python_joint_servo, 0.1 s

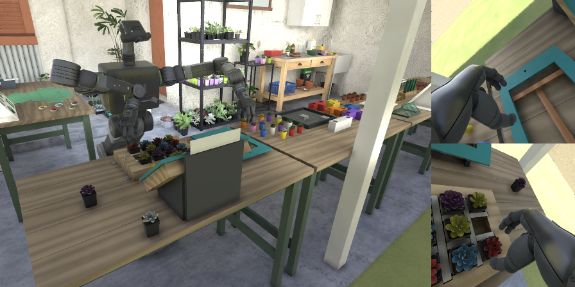R joints 119 28 -113 135 76 -99 148, 369 -145 108, 0 0 -100, 71 -70 0, 57, tips 15 10 125, 25 82 125, 6 82 126, -10 43 56, -22 42 51. L joints 124 67 -117 98 80 -56 35, 550 380 162, 0 0 -100, -100 0 0, 57, tips 15 -11 124, 23 -83 125, 6 -82 125, -10 -40 66, -21 -39 60. Torso joints 231. Base. Camera 1520 -559 627, -72 56 -41, 61 80 3
right.servo_j([2.073, 0.496, -1.980, 2.350, 1.332, -1.724, 2.582])
right.gripper.move(0.057)
right.move_thumb(0.015, 0.010, 0.125)
right.move_index(0.025, 0.082, 0.125)
right.move_middle(0.006, 0.082, 0.126)
right.move_ring(-0.010, 0.043, 0.056)
right.move_little(-0.022, 0.042, 0.051)
left.servo_j([2.164, 1.177, -2.044, 1.717, 1.397, -0.973, 0.611])
left.gripper.move(0.057)
left.move_thumb(0.015, -0.011, 0.124)
left.move_index(0.023, -0.083, 0.125)
left.move_middle(0.006, -0.082, 0.125)
left.move_ring(-0.010, -0.040, 0.066)
left.move_little(-0.021, -0.039, 0.060)
torso.move(0.231)
base.move(0.000, 0.000, 0.000)

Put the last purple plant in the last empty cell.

right.servo_j([2.138, 0.626, -1.966, 2.308, 1.340, -1.717, 2.394])
right.move_thumb(0.015, 0.011, 0.125)
right.move_index(0.024, 0.083, 0.125)
right.move_ring(-0.010, 0.041, 0.061)
right.move_little(-0.021, 0.040, 0.055)
left.servo_j([2.164, 1.175, -2.044, 1.717, 1.396, -0.974, 0.612])
left.move_middle(0.006, -0.083, 0.125)
left.move_ring(-0.010, -0.040, 0.065)
